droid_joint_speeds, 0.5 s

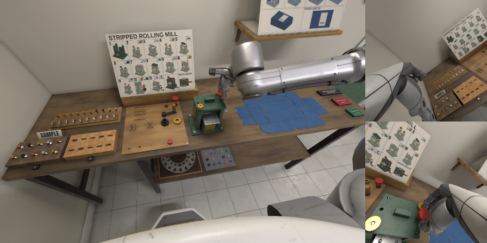R joints 76 76 -83 138 48 -81 103, 571 -256 199, -1 -1 -100, 96 -29 0, 28, tips 15 27 134, 26 72 136, 6 70 135, -11 47 60. L joints -1 89 47 122 95 -98 32, 435 517 445, 0 0 -100, -100 0 0, 104, tips 9 10 133, 25 -112 135, 6 -113 135, -11 -113 131. Torso joints 715. Base. Head -9 51. Camera 129 -11 599, 61 -10 -78, -16 -99 0

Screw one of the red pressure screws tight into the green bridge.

[0.20, 0.29, -0.21, -0.27, 0.94, 1.36, -2.40, 0.63, -0.003, -0.010, 0.000, 0.000, 0.011, 0.000, 0.002, 0.016, 0.001, 0.001, -0.003, 0.010, 0.00, 0.00, 0.00, 0.00, 0.00, 0.00, 0.00, 0.00, 0.000, 0.000, 0.000, 0.000, 0.000, 0.000, 0.000, 0.000, 0.000, 0.000, 0.000, 0.000, -0.001, 0.000, 0.000, 0.002, 0.00, 0.00]
